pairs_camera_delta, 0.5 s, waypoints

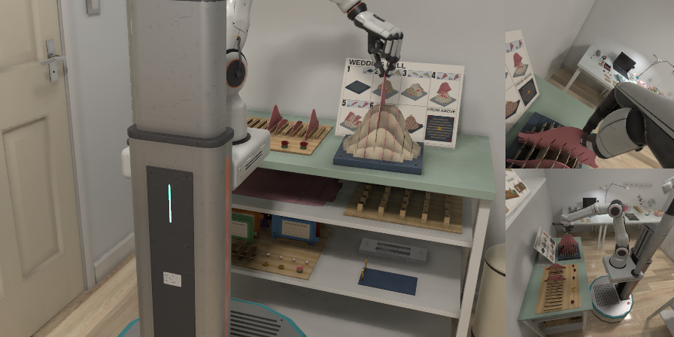R 416 -306 1782, 7 94 32, 91 7 -41, 0, tips 22 58 176, 23 76 178, 9 64 89, -14 61 80, -31 59 72. Base. Camera 1372, 2 -94 -35

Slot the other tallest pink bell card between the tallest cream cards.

position x=-2 y=+49 z=+18 rotation rx=+0.2 ry=+0.0 rz=+0.0 grip=+1 thumb thumb_x=+2 thumb_y=+11 thumb_z=-3 index index_x=+2 index_y=-11 index_z=-4 middle middle_x=+0 middle_y=-1 middle_z=+0 ring ring_x=+0 ring_y=+0 ring_z=+0 little little_x=+1 little_y=+0 little_z=+1 | base forward=+0 left=+0 turn_left=+0.0
